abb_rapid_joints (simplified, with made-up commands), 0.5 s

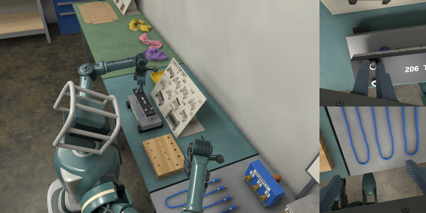R joints 123 55 -89 106 -63 111 -124, 384 -251 247, 0 0 -100, 0 -100 0, 110. L joints 132 72 -121 88 102 -99 -7, 433 467 147, 0 0 -100, -36 -93 0, 12. Torso joints 279. Base. Camera 15 -673 1140, 32 66 -68, 92 -39 5
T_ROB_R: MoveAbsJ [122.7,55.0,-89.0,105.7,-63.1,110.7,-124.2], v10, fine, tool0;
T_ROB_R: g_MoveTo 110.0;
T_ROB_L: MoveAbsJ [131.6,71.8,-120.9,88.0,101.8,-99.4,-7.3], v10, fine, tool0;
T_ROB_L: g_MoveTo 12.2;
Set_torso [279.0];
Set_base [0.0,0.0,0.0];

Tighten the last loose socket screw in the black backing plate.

T_ROB_R: MoveAbsJ [122.7,55.1,-89.0,105.8,-63.1,110.6,-124.2], v10, fine, tool0;
T_ROB_L: MoveAbsJ [129.3,71.9,-117.9,87.7,101.1,-100.5,-68.1], v30, fine, tool0;
T_ROB_L: g_MoveTo 0.0;
Set_base [0.2,-0.1,0.0];
